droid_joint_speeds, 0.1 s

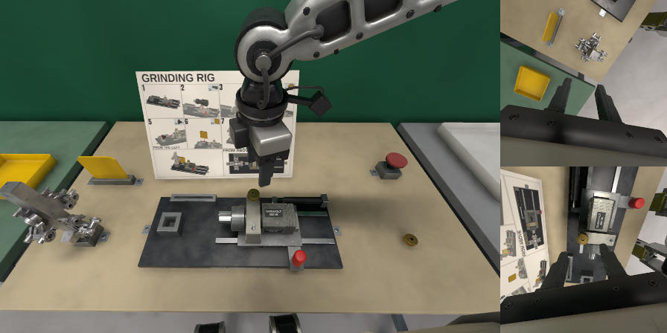R joints 124 19 -119 113 -65 64 156, 357 -45 210, 0 0 -100, -97 -24 0, 52. L joints -1 131 4 100 -49 85 -70, 359 411 361, 0 0 -100, -98 -18 0, 40. Torso joints 433. Base. Head -5 50. Camera 117 -7 502, 64 -6 -77, -9 -100 0

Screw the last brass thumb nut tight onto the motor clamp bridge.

[-0.09, 0.65, -0.22, 0.56, -0.50, -0.05, -1.13, 0.53, 0.00, 0.00, 0.00, 0.00, 0.00, 0.00, 0.00, 0.63, 0.000, 0.000, 0.000, 0.00, 0.00, 0.00]
